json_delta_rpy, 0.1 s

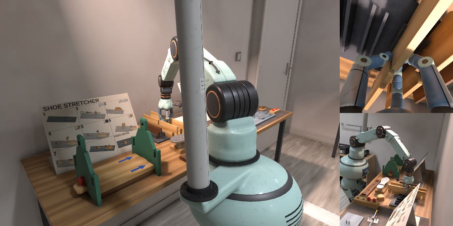R 575 -249 63, 0 0 -100, 0 100 0, 4, tips 0 -15 146, 8 5 143, -3 5 145. Base. Camera -367 546 510, 72 -63 -30, -66 -75 -1

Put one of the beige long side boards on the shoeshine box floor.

{"arm": {"position": {"x": 0.3, "y": 0.0, "z": 7.3}, "grip": 0.13}}
